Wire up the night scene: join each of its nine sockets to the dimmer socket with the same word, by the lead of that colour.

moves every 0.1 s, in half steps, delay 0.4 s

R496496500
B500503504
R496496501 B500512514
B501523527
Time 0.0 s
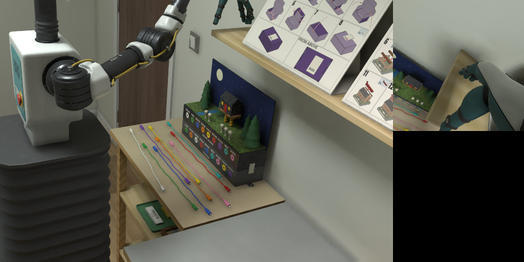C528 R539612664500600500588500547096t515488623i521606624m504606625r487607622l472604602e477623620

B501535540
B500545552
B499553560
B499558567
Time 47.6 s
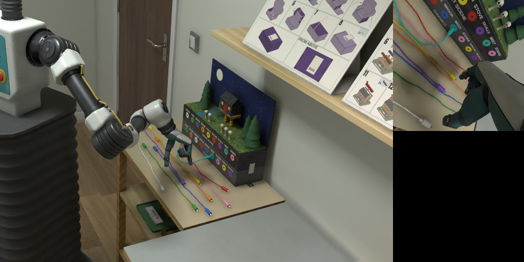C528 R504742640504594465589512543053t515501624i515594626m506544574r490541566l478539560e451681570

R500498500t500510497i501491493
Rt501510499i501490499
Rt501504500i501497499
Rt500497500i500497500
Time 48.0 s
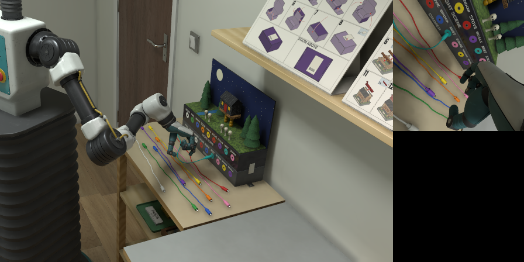C528 R506737642512590458589509545030t516516608i516579611m506544574r490541566l478539560e445694578

Rt500502500i500496499 B504499491
Rt501510496i503484494m500500498r500500498l501500498 B511496475
Rt500503500i500497500m500499500r500499500l501500500 B517494464
Rt500503499i500497500l501500500 B516494467
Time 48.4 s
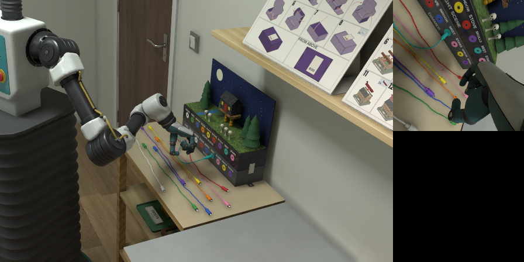C528 R507738642512590458589509545016t517526606i517571607m506544574r490541566l478539560e445694578

Rt500496502i499505503m500500501r500500501l500500501 B510496480
Rt500498501
hold
hold
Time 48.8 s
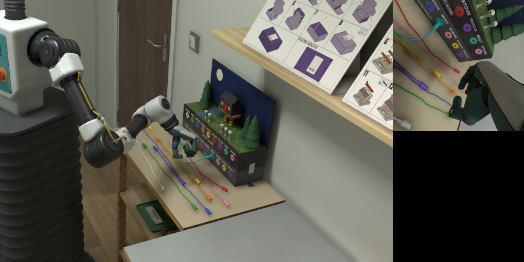C528 R510737634509590458592508538007t517530605i518562606m506543574r490540565l479539559e444694576

hold
hold
hold
hold
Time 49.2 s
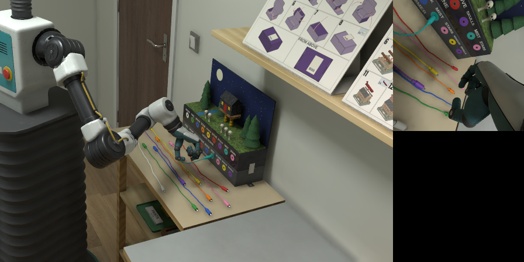C528 R511737633508590457593509536011t517528606i518565607m506543574r490540566l479539560e444694575

hold
hold
R511510511497500499500
R527526520493498494500
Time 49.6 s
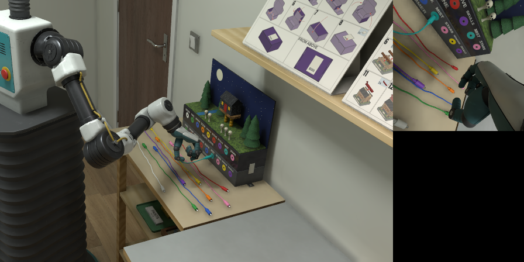C528 R511738632508590457593509536011t517528606i518565607m506543574r490540566l479539560e444694575

R540544532483494485500
R542554537472488477500
R535560540467488474500
R525562537468488474500
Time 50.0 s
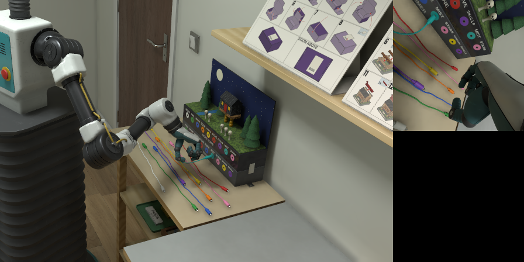C528 R513739633509590457593508536011t517528606i518565607m506543574r490540566l479539560e443696576

R512552532478490481500
R502540523489494489500
R500522511
R499510503499498498500
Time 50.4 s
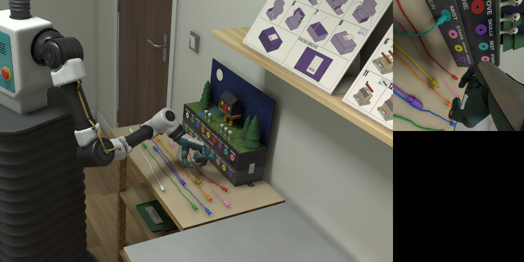C528 R521750639523578442591503541011t517528606i518565607m506543574r490540566l479539560e433711598

R498500501
hold
hold
hold
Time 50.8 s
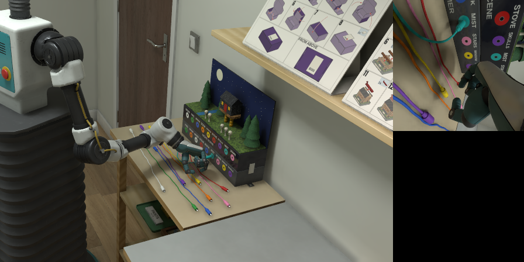C528 R523757643530572438590500544011t517528606i518565607m506543574r490540566l479539560e429715608

hold
hold
R499496498
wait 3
R502518495500498500500t500501500
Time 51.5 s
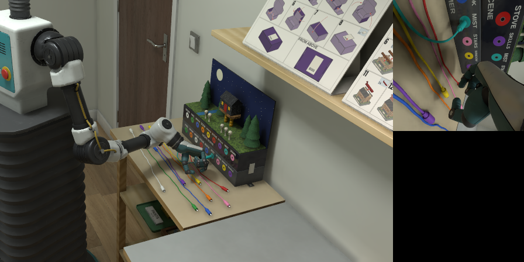C528 R523757643531572438590500544011t517528606i518565607m506543574r490540566l479539560e428716608

R505538490500496500500t500503499i500497499m500500499r500500499l500500499
R505540490500496500500t501501500i499500500m500500501r500500501l501500500
R503528497t500502499i500498499m500500499r500500499l500500499
Rt500500501i500501501m500500501r500500501l501500500
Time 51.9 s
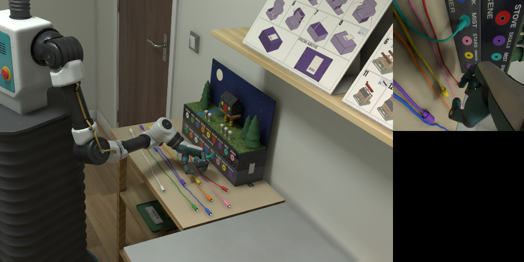C528 R523757643531572438590500544011t517528606i518565607m506543574r490540566l479539560e428715608

R499504503t500501500i500498500m500500499r500500499
R502498506t501504499i501496499m500500497r500500498l500501498
R507498506t501500500i500499500m500500501r500500501l499500500
R507498506t500499501i500501501m500500502r500500501l500500501
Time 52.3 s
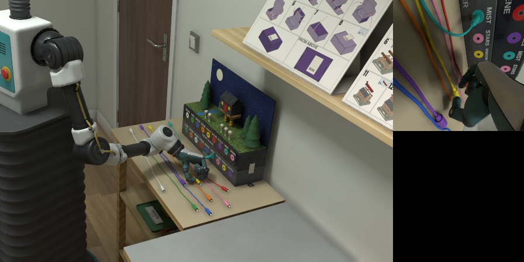C528 R524764641532572438589500546008t518530606i518564607m506543574r490540565l479539559e428715607

R503500503
R500502500
R498502501
hold
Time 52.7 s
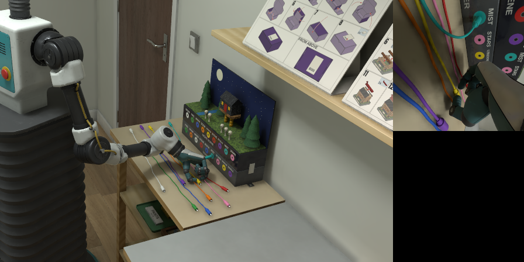C528 R525765642532572438589500546006t518532606i518562607m506543573r490540565l478539559e429715608

hold
hold
Rt500505500i500495500
hold
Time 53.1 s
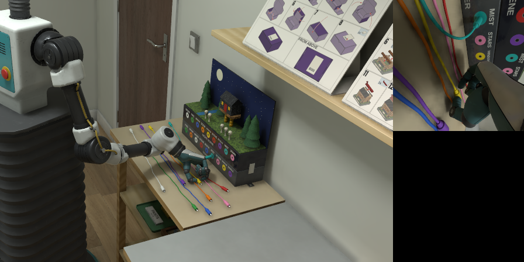C528 R525765642532572438589500546008t517531606i518563608m506543574r490540566l479539560e429715609

Ri501495500
Rt501502500i501494500
R497500499t501497500
Rt501499499i500497498
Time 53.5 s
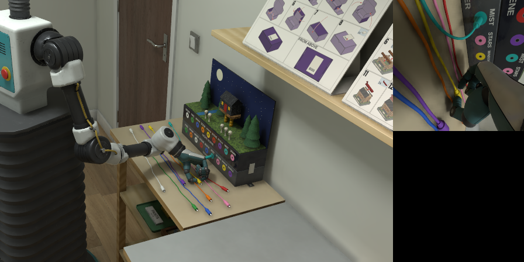C528 R525766642532572438589500546004t517533607i518561608m506543574r490540566l479539560e429715609

Rt501504498i501495497m500500498r500500498l500500498
Rt501507497i501494496m500500497r500500497
Rm500500497r500500497l501500497
Rm500500497r500500497
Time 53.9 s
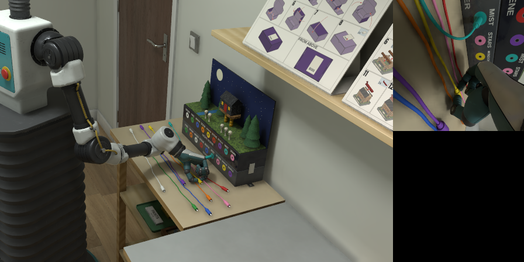C528 R525765642532572439589500546002t517533607i519557609m506543574r490540566l479539560e429715609

Rm500500497r500500497l501501498
Rt501506497i501493497m500500497r500500497l500500498
hold
R498498501m500500497r500500497l500500498
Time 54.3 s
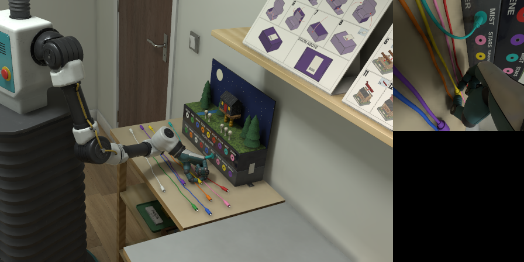C528 R525766642532572439589500546001t517534606i518557608m507543571r490540563l479539557e429715609

R501484502500494500500
R504470505500484500500t501507497m500500497r500501498l500501498
R508458505500464500500t500506498i501494497m500500497l500501498
R509454507500446500500t500504499i501496498m500501498
R507456506500436500500m500501500r499502500l500501500
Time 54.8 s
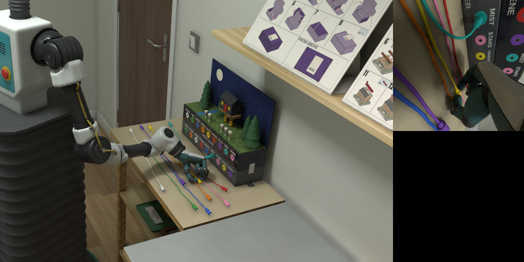C528 R525766642532572439589500546001t517534606i518557608m507543567r490540559l479540554e429715609

R507460508500434500500t501504498
R507464508500434500500t501505497i501495497
R510466509500434500500i501494497m500500499r500501499l500500499
R513468512500432500500t500506497
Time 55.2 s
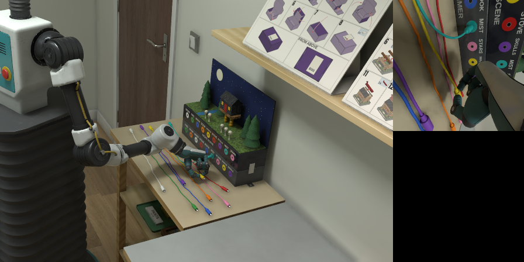C528 R527759643545572447577500564001t517534607i518557608m507544564r491541557l479541552e430713599

R516472513501434502500t500507497i501493496
R515482511501446502500m500501499r500500499
R513494510501456502500t501507497
R513500510500464500500t501506498i501494497
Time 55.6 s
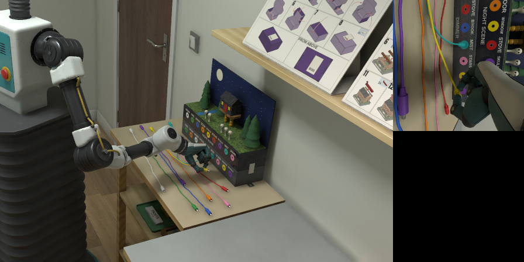C528 R530752645563572471541500591001t518534606i519557608m507544564r490543557l478541552e436703581

R513500510500466500500t501504498i501496498
R512504508500470500500m500499502r500500501l501500501
R508508505501472502500
R507510506501472502500t500503499m500499502r500499502l501500502
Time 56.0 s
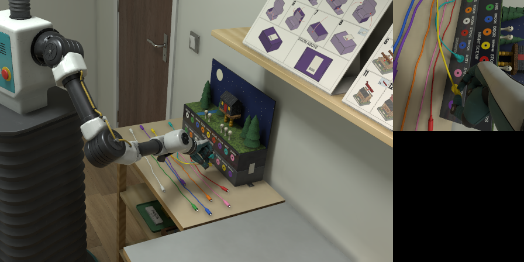C528 R533749648569572497503500600002t517534606i518557608m507545563r490543556l478541551e446691572

R507508508498472501500t500504498
R508510510498470501500m500500501
R511516511498466501500
R514520514501468502500i501495497r500500499
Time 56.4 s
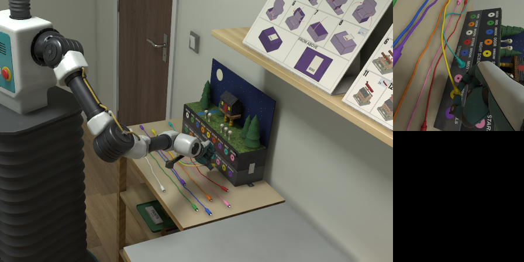C528 R536751650568572512482500598001t518534606i519557608m507544564r490543557l479541552e452685572

R515522516503478501500t501505498i501494497m500500499l500500499
R512520515m500501498r500501498l500500498
R505512507t500503498i500496498l500500499
R499502503i500497498m500500501r500500501l500500501
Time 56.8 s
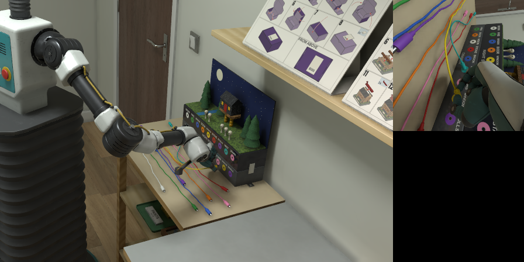C528 R538754651564573525463501593001t518534606i519557608m507544565r490542559l479541553e458683577

hold
Rm500499502
Ri501496498r500500501l501499501
R501496504499498503500t501508497i502492496m500500502
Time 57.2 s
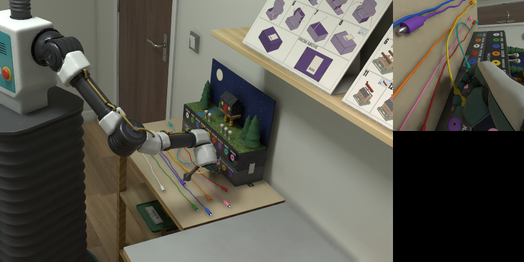C528 R541758654561572532454499589002t518534607i519556608m507545564r490543557l478541552e460688585

R505494509496494506500t501513494i502488493m500500501
R508494510496494506500t502515492i503486491m500500499r500500499l500501499
R507496508497496503500i500486490m500500497r499501498l500501498
R509496507t503515492i499485490
